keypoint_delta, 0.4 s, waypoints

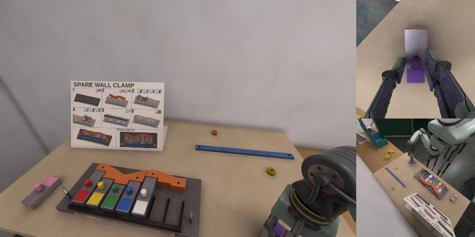R 242 432 144, 0 100 0, -64 0 77, 36. Base. Camera 481, 0 54 84, 100 0 0

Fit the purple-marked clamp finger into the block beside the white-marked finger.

R500500500477500527523500472 B500500500
